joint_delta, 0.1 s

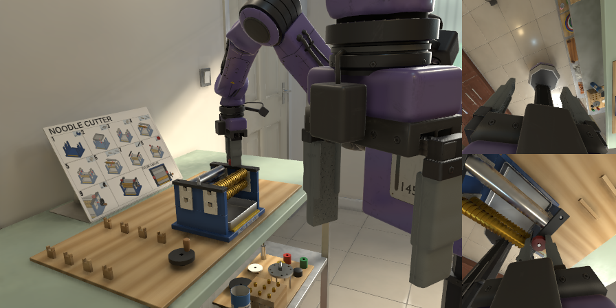R joints 140 1 -81 122 67 -71 -79, 195 -573 159, 1 0 -100, -15 -99 0, 27. L joints 151 32 51 96 -8 -107 80, 461 158 318, 0 0 -100, 0 -100 0, 94. Torso joints 743. Base. Camera 673 350 456, -44 -86 -26, -89 46 -4

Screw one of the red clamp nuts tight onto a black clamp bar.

R457496484496546466869473 L500499500500500500500500 B500500500
